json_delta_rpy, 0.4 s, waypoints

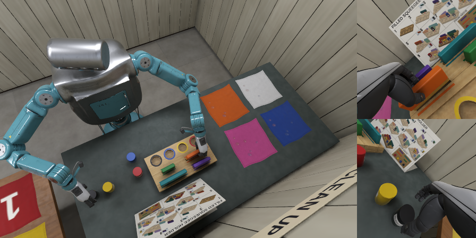R 505 -292 901, 0 1 -100, 99 17 0, 75, tips 15 2 125, 21 92 125, 4 92 125. L 577 332 906, 3 -3 -100, -100 3 -3, 15, tips 15 -31 124, 21 -60 126, 4 -60 125. Base. Camera 761 25 2016, -34 24 -91, 48 88 6

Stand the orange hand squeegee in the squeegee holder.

{"right": {"position": {"x": 0.2, "y": 0.0, "z": 0.3}, "thumb": {"thumb_x": 0.0, "thumb_y": 0.3, "thumb_z": -0.8}, "index": {"index_x": 0.0, "index_y": -0.6, "index_z": 0.0}, "middle": {"middle_x": -0.3, "middle_y": 0.3, "middle_z": 0.0}}, "left": {"position": {"x": 0.5, "y": -0.4, "z": -4.4}, "rotation": {"roll": -1.1, "pitch": -1.4, "yaw": -0.5}, "grip": 0.00, "thumb": {"thumb_x": 1.6, "thumb_y": -19.1, "thumb_z": -6.0}, "index": {"index_x": -0.7, "index_y": 12.7, "index_z": -5.0}, "middle": {"middle_x": 0.7, "middle_y": 7.5, "middle_z": -2.9}}, "base": {"forward": -0.2, "left": 0.0, "turn_left": 0.0}}
